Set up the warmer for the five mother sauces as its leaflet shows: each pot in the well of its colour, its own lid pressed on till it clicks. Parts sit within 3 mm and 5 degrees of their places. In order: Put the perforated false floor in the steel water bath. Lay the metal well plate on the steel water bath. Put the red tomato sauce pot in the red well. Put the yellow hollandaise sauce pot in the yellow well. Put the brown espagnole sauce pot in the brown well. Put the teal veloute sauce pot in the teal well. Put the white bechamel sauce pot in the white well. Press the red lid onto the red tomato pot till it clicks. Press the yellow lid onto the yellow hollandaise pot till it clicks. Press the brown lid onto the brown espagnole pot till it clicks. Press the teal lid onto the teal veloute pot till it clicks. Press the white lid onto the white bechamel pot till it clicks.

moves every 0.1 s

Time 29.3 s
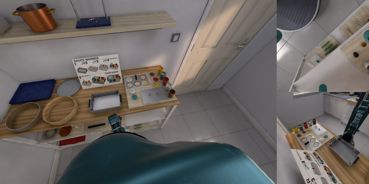C556 R463731295500600500455500589148t500416653i573542653m427542653e483647258

hold
R499498502502500501500t500506500i495497500m505497500
R497494506504500502500t500512500i490494500m510494500
R494487513508502503500t500511500i490494500m510494500
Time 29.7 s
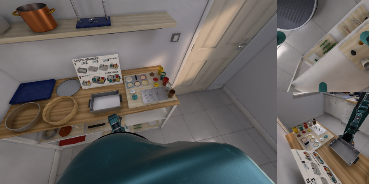C556 R462730297498600504456496590134t500425653i565538653m435538653e484647257

R490478522513504505500t500509500i491495500m509495500
R486471528516506507500t500506500i491495500m509495500
R483467531516508508500t500505500i491495500m509495500
R479464531514510509500t500505500i491495500m509495500
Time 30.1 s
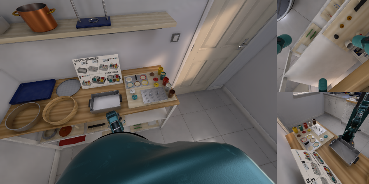C556 R455717309490596526466472590112t500433653i555532653m445532653e486648253

R477462529512511510500t500507500i491495500m509495500
R475460527511512511500t500508500i491495500m509495500
R474459525510512512500t500508500i490494500m510494500
R472458524508513513500t500508500i492495500m508495500
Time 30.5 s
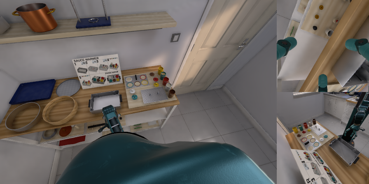C556 R445700321481589542488455589090t500442653i544525653m456525653e485648254

R471458523505513513500t500508500i496498500m504498500
R469460523502514513500t500508500i497498500m503498500
R467464523498514513500t500508500
R467471522494514511500t500505499i489494498m511494498
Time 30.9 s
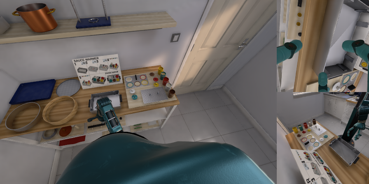C556 R431684331475584548514455588077t500452653i540523653m460523653e480645262

R467477521491513509500t500502500i499500500m501500500
R466481523491513510500t500501500
R465482528494514511500
R465482531496515512500
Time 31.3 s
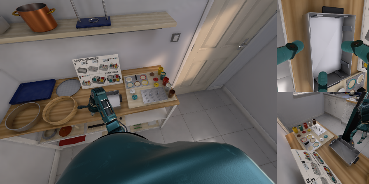C556 R417676341472586544538468587075t500454653i539523653m461523653e473639275

R466483531497515512500
R468484530496515512500
R470483529495515512500
R472483528494514512500
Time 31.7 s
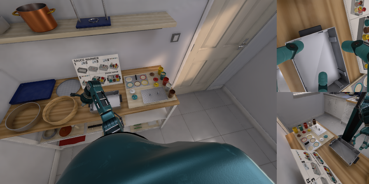C556 R403669353468584544560482578075t500454653i539523653m460523653e466632285

R473483526494514511500
R479486521495512509500
R486490514497508506500
R493495508499504504500
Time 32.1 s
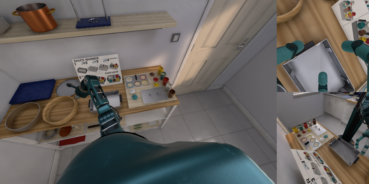C556 R396664361466583543573494568075t500454653i539523653m460523653e462625292

hold
hold
R501500500500500500500
hold
hold
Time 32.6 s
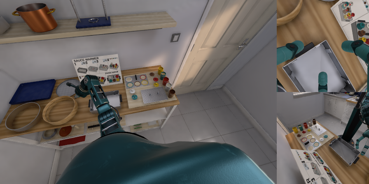C556 R395664362465583543573495568075t500454653i539523653m460523653e462624292

B500500497
B500500491
B500500481
B500500471
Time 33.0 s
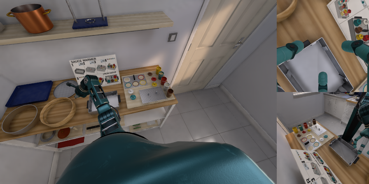C556 R395664362465583544573495568075t500454653i539523653m460523653e461624292

R501500501 B500500461
R502500501 B500500452
B500500444
B500500438
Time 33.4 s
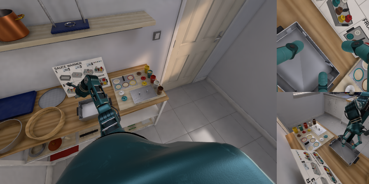C556 R396664362465583544573495568075t500454653i539523653m460523653e460624291

B500500432
R501500500 B500500426
R501500501500501500500 B500500421
B500500418
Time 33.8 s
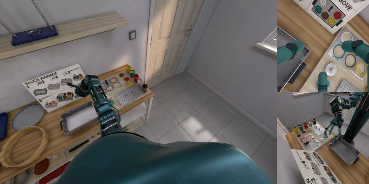C556 R396664362465583544574495567075t500454653i539523653m460523653e460624291

B500500416
B500500415
B500500415
B500500416
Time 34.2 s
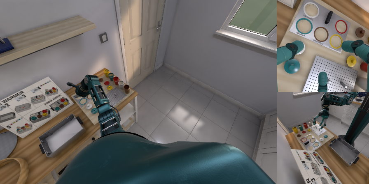C556 R396664362465583544574495567075t500454653i539523653m460523653e460624291

B500500419
B500500424
B500500428
B500500434
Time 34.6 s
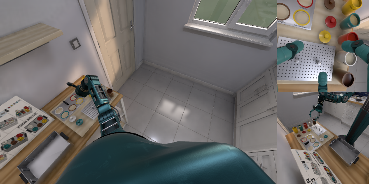C556 R396664362465583544574495567075t500454653i539523653m460523653e460624291

B500500440
R499499499 B500500448
B500500456
R499500499 B500500465
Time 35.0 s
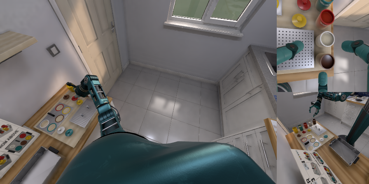C556 R395663362465583544574495567075t500454653i539523653m460523653e461624292

B500500475
R499500499 B500500485
R498500499500499500500 B501500494
B508500499
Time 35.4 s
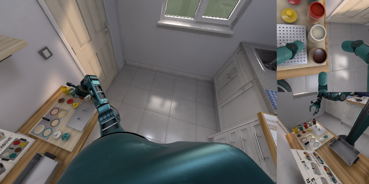C556 R395663362465583543573495568075t500454653i539523653m460523653e462624292

B519500501
B532500500
B544500500
B555500500
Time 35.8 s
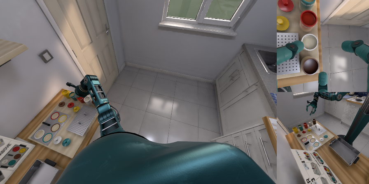C555 R395663362465583544573495568075t500454653i539523653m460523653e462624291

B562500500
B565500499
B566500499
R501499498 B564500499
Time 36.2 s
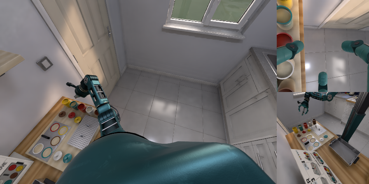C556 R395664361465583543573495568075t500454653i539523653m460523653e463624289

B560500499
B552500499
B543500500
B531500500
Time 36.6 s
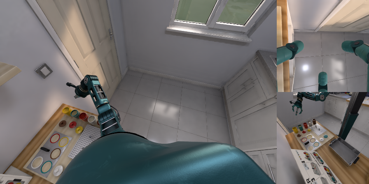C556 R396664361465583543573496568075t500454653i539523653m460523653e463624289

B518500500
B506500502
B500500509
B498500521
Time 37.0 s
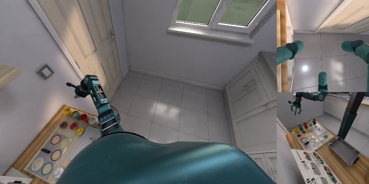C556 R395663361465583543573495568075t500454653i539523653m460523653e462624293

R499499499 B499500534
B500500545
R497502501 B501500555
B500500563
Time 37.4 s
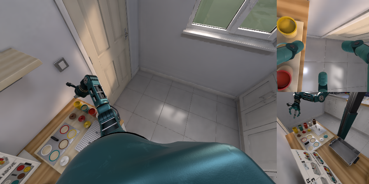C556 R395664361465583543573496568075t500454653i539523653m460523653e463624292

B500500570
R500498498 B500500576
R500499498 B500500580
B500500582
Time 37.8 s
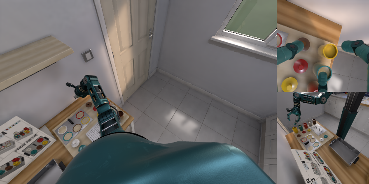C556 R395664361465583543573495568075t500454653i539523653m460523653e463624294

B500500582
B500500580
B500500577
B500500572
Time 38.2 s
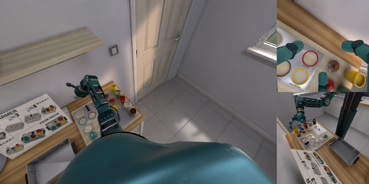C556 R395664361465583543573495568075t500454653i539523653m460523653e463624293

B500500565
B500500557
B500500547
R501500501 B500500536
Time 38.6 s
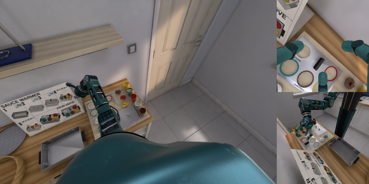C556 R395664361465583544573495568075t500454653i539523653m460523653e463624293

B500500525
R502499501 B500500513
R502499501
hold
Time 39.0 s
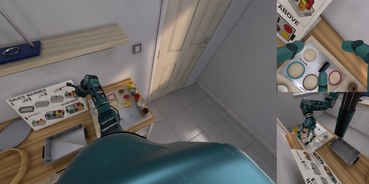C556 R395664361465583544573495568075t500454653i539523653m460523653e462624292

hold
hold
hold
R501500499
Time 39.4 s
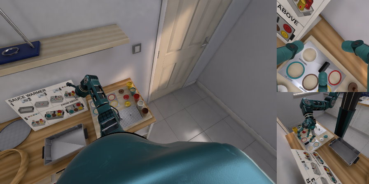C556 R395664361465583543573495568075t500454653i539523653m460523653e462624292

R507500498499502499500
R516500495497505498500
R529501491493508497500
R540502487490511497500
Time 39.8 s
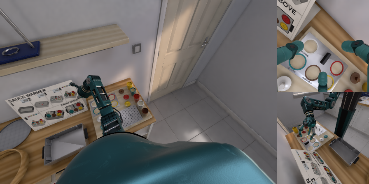C556 R404664359471587541578497562075t500454653i540523653m460523653e465627290

R547504485489513497500
R549506484489514497500t500503500i497498500m503498500
R550508484488515497500t500509500i492496500m508496500
R550509485488515497500t500512500i489494500m511494500
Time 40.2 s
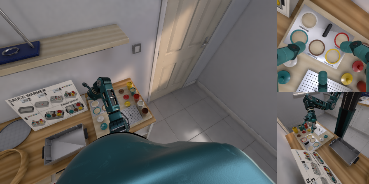C556 R425666352481593531589503545065t500459653i535520653m465520653e473634285

R549511485488514498500t500513500i489494500m511494500
R549513485487514498500t500513500i489493500m511493500
R549515485487514499500t500513500i489494500m511494500
R548516486488514500500t500507498i490494497m510494497
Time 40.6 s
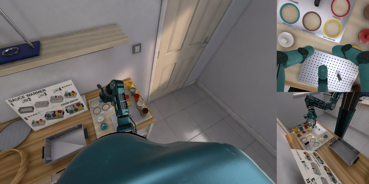C556 R445672345488598517597508525034t500475653i522513653m478513653e482639280

R548518485488515500500t500502499i498499499m502499499
R547519485488515501500t500503499i496498498m504498498
R547521486488514502500t500512496i486492494m514492494
R547522487488514502500t500500501i500500501m500500501
